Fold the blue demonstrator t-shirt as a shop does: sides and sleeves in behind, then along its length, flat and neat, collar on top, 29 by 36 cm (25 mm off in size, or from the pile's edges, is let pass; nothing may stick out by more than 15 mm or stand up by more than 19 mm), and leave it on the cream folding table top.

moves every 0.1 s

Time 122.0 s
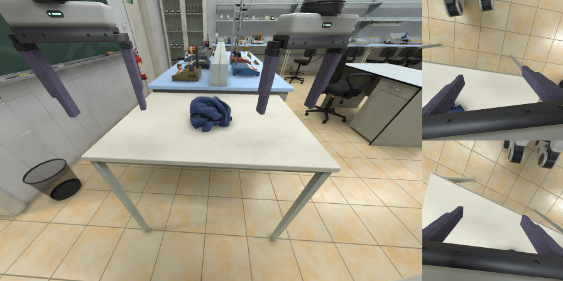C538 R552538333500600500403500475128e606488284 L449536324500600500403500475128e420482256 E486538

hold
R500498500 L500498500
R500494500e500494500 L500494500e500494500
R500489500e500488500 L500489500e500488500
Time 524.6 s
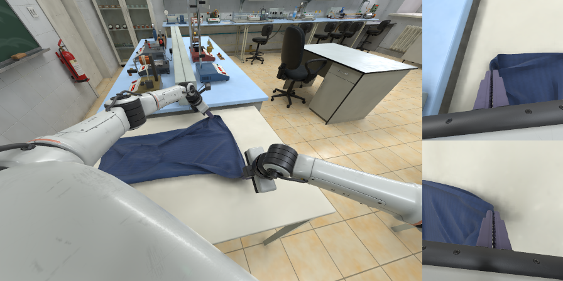C546 R539625325492592538520538410003e603551254 L506627426542582538552512416004e447556334 E532546

R501489501497500500500 L497485501501501502500
R501489502497500500500 L498486500502502502500
R502490503497500499500 L499486500502502502500
R502491504498500499500 L501488498500502502500
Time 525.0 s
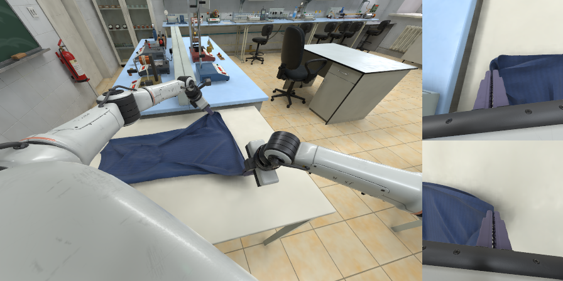C546 R540621326493594533520534408003e602548256 L505620426540583539549516415004e443553334 E532546

R502492505498500500500 L502490496
R503492506498500500500 L504490494499502501500
R503492507498500499500 L505491493499502502500
R503493508498500499500 L506492493499502502500
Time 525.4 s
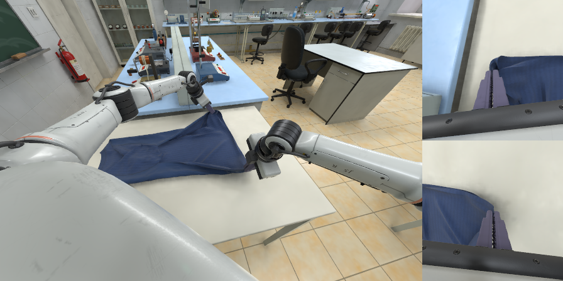C546 R541617329494595530520531407003e601545258 L507616423539584537547516413004e442550334 E532546

R503494508498500499500 L506492493499502501500
R503494508498500500500 L506492492499502501500
R502493508498500500500 L506493492499502501500
R502495508 L506495492498503501500
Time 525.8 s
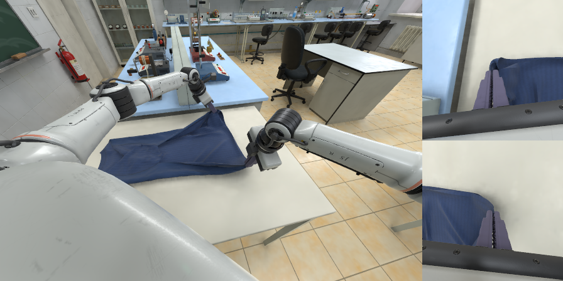C546 R542615332494596527520528406003e598544260 L509613420539586534544515411004e442549335 E532546

R502497509499500499500 L505497492498503501500
R501498510 L506497491498503501500
R501497510499500500500 L505498490497503501500
R502497510 L505498490497502501500
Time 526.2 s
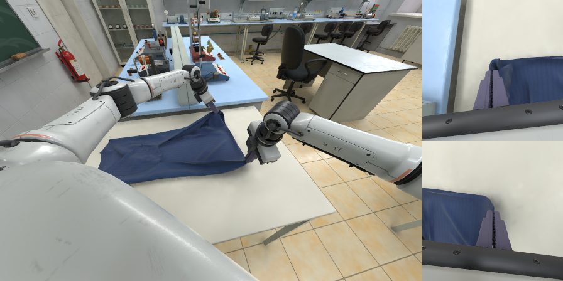C546 R543614337494597526520526406003e595543262 L512612416539587529540513409004e442548335 E532546

R501498510 L505498491498502501500
R501499509499500500500 L506499491498503501500
R501498510 L505499490497503501500
R501498511499500499500 L506498490497503501500
